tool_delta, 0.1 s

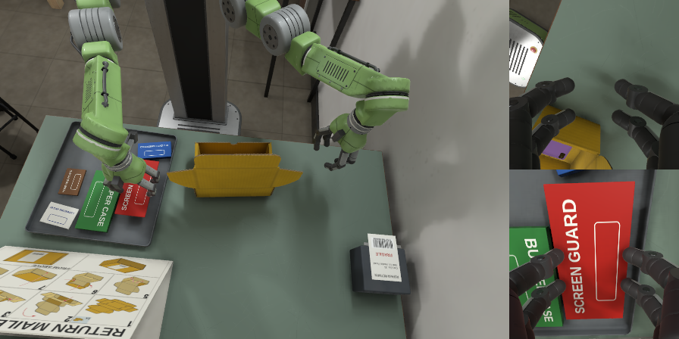R -244 756 281, 0 100 -2, 100 0 -10, 58, tips 19 -37 146, 18 37 146, -18 37 147, -18 -40 146. L 270 684 365, -14 99 -1, 45 6 -89, 39, tips 18 28 147, 18 -28 147, -18 -28 147, -18 28 146. Base. Camera 808, 9 91 41, 100 -10 0

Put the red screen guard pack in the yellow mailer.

R516511476500500486485t500510498i500480496m500480496r500521496 L500500500500500500501t500500500i500499500m500500500r500500500 B500500500
